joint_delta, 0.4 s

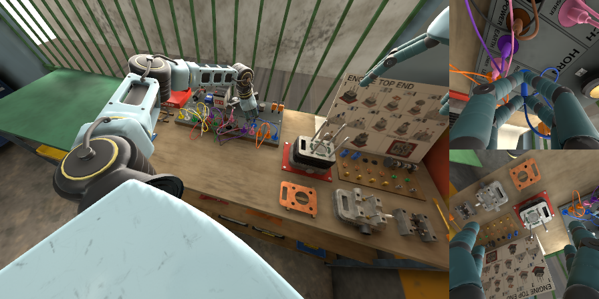R joints 126 -11 -127 25 -37 107 122, 548 -24 1231, 0 0 -100, 0 100 0, 112, tips 19 -66 131, 19 66 131, -19 66 131, -19 -66 131. L joints 90 54 -106 73 -79 58 70, 599 333 905, 25 -18 -95, 59 80 0, 0, tips 19 5 132, 19 -6 132, -19 -8 131, -19 9 131. Torso joints 712. Base. Head 43 54. Camera 109 52 1403, 43 40 -81, 68 -74 0

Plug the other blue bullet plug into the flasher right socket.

L486494498494495482500500t500493497i500513494m500508497r500491496 B500500500
